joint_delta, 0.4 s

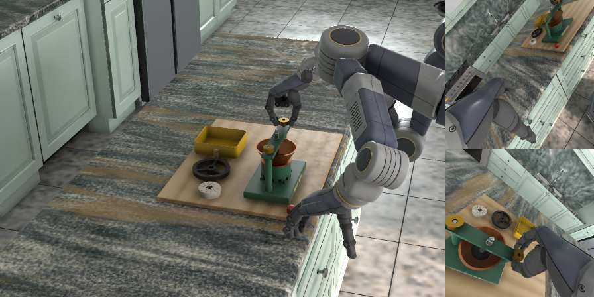R joints 15 22 -2 112 0 -97 1, 484 -295 1042, -1 0 -100, 97 -26 -1, 23, tips 15 27 124, 24 65 126, 6 66 126, -10 40 66, -21 39 59. L joints -21 100 102 122 -66 -101 -135, 369 291 1084, 0 0 -100, -82 57 0, 96, tips 15 12 123, 21 -105 124, 4 -106 125, -13 -107 122, -28 -104 102. Torso joints 696. Base. Camera 384 1392 1865, 14 -87 -47, -99 -14 -3

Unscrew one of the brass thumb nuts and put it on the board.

R615592522358836399017482t501512497i498493498m500494498r500500497l501500497 L500500500500500500501500t500500500i500500500 B500500500
